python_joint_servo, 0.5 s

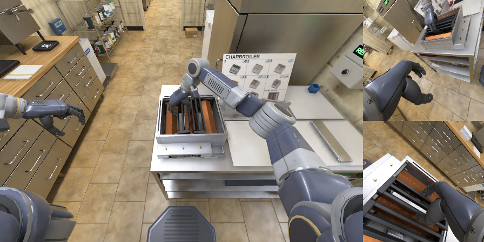R joints 8 73 -67 54 80 -83 -51, 561 -2 138, 1 -25 -97, -2 97 -25, 49, tips 14 15 124, 23 80 125, 7 80 125, -10 43 56, -22 42 51. L joints 83 59 -48 96 85 -102 -38, 403 404 237, -1 -1 -100, -76 65 0, 56, tips 15 -11 125, 24 -82 125, 6 -82 125, -10 -40 66, -21 -39 60. Torso joints 673. Base. Head 0 52. Camera 110 2 647, 61 0 -79, 0 -100 0
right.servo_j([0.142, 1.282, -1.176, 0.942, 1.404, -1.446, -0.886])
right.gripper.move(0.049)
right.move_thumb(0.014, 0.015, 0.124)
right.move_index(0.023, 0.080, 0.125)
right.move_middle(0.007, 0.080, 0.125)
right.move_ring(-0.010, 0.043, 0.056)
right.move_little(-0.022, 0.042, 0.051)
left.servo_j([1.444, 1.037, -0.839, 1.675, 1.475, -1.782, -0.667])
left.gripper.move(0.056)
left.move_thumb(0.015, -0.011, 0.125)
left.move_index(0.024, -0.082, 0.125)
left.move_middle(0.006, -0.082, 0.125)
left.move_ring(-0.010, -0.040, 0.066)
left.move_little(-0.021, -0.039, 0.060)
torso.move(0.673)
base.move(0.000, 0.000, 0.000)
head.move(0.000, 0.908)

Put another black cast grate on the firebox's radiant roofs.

right.servo_j([0.246, 1.192, -1.108, 0.992, 1.491, -1.377, -0.998])
right.gripper.move(0.035)
right.move_thumb(0.020, 0.063, 0.106)
right.move_index(0.021, 0.054, 0.119)
right.move_middle(0.005, 0.055, 0.117)
right.move_ring(-0.011, 0.043, 0.056)
right.move_little(-0.021, 0.041, 0.051)
left.move_index(0.024, -0.081, 0.125)
left.move_middle(0.006, -0.083, 0.125)
